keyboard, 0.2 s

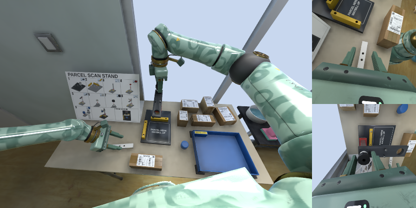R 16 339 402, 0 100 -1, 13 -1 -99, 43. L -183 524 194, 64 77 5, 7 0 -100, 49. Base. Head -12 49. Camera 592, 0 76 65, 100 0 0

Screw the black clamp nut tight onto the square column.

R> d1 s1 q23
